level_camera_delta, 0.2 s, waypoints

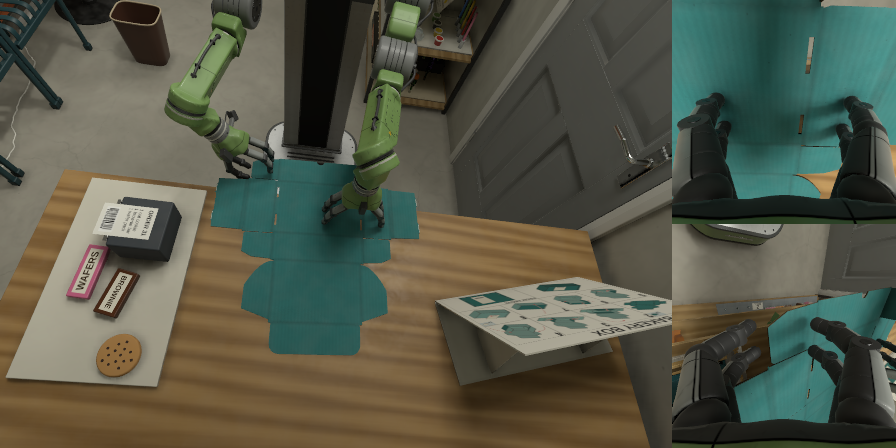R -105 809 554, 54 84 0, 84 -54 0, 60, tips 18 -38 146, 18 37 147, -18 38 147, -18 -38 147. L 154 802 418, 0 100 0, 100 0 0, 126, tips 19 75 146, 18 -74 146, -18 -74 146, -18 75 146. Base. Camera 1637, 12 89 44, 99 -13 0

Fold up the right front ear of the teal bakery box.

R518494500500500499501t500500500i500500500m500500500r500500500 L500503500500500500500t499500501i500500500m500500500r500498501 B500500500
